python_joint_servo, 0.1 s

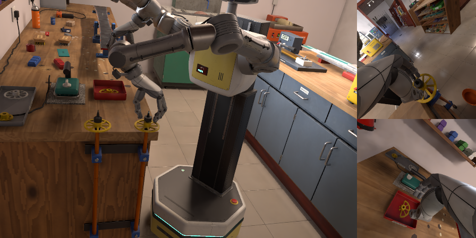R joints 101 84 -72 136 -96 103 -70, 429 -280 1056, 0 0 -100, 76 -65 0, 40, tips 14 22 134, 24 78 136, 7 79 136, -11 79 132. L joints 109 26 -113 64 -57 105 -7, 596 69 954, 0 1 -100, 60 -80 -1, 37, tips 14 -24 134, 25 -77 135, 6 -77 135, -11 -78 131. Torso joints 633. Base. Camera 1332 740 1450, -72 -53 -44, -64 76 14
right.servo_j([1.763, 1.472, -1.256, 2.374, -1.671, 1.806, -1.224])
right.gripper.move(0.040)
right.move_thumb(0.014, 0.022, 0.134)
right.move_index(0.024, 0.078, 0.136)
right.move_middle(0.007, 0.079, 0.136)
right.move_ring(-0.011, 0.079, 0.132)
left.servo_j([1.909, 0.457, -1.978, 1.123, -0.990, 1.837, -0.116])
left.gripper.move(0.037)
left.move_thumb(0.014, -0.024, 0.134)
left.move_index(0.025, -0.077, 0.135)
left.move_middle(0.006, -0.077, 0.135)
left.move_ring(-0.011, -0.078, 0.131)
torso.move(0.633)
base.move(0.000, 0.000, 0.000)

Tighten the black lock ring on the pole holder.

right.servo_j([1.762, 1.470, -1.257, 2.374, -1.671, 1.806, -1.222])
right.move_thumb(0.014, 0.023, 0.134)
left.servo_j([1.849, 0.487, -1.993, 1.029, -0.761, 1.836, 0.230])
left.move_index(0.025, -0.078, 0.135)
